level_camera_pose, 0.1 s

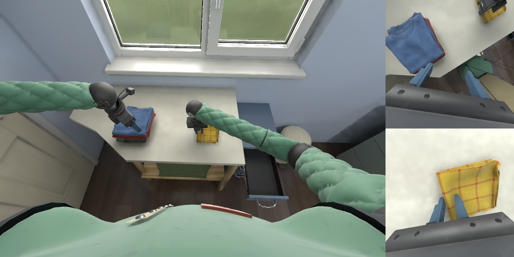R 40 841 509, 14 99 -1, 99 -14 -7, 23. L -260 608 409, 17 98 13, 68 -2 -73, 79. Base. Head 0 57. Camera 1638, 0 85 53, 100 0 0
R510710377514599499599486493023 L435652352517598513568498427079 B500500500 E500500

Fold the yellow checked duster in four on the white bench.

R511710377514599499599486493013
